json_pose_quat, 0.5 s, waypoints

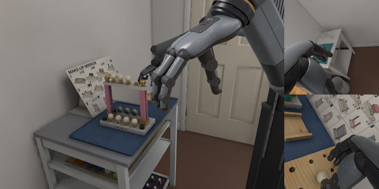R 253 -718 876, -1 0 -100, 98 -18 -1, 42, tips 17 17 124, 26 76 125, 6 76 125, -13 40 67. L 453 202 1199, 0 0 -100, -100 0 0, 96, tips 17 13 122, 29 -106 123, 6 -107 125, -18 -107 121. Camera 627 522 1346, -24 -89 -38, -96 28 -4
{"right": {"position": [0.253, -0.718, 0.876], "rotation": [0.002, -0.768, -0.641, 0.004], "gripper": 0.042, "thumb": [0.017, 0.017, 0.124], "index": [0.026, 0.076, 0.125], "middle": [0.006, 0.076, 0.125], "ring": [-0.013, 0.040, 0.067]}, "left": {"position": [0.453, 0.202, 1.199], "rotation": [0.000, -0.707, 0.707, 0.000], "gripper": 0.096, "thumb": [0.017, 0.013, 0.122], "index": [0.029, -0.106, 0.123], "middle": [0.006, -0.107, 0.125], "ring": [-0.018, -0.107, 0.121]}}

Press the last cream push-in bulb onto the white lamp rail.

{"right": {"position": [0.250, -0.728, 0.859], "rotation": [-0.002, -0.779, -0.628, 0.000], "index": [0.026, 0.075, 0.125], "ring": [-0.013, 0.041, 0.066]}, "left": {"rotation": [0.000, -0.708, 0.707, 0.000]}}
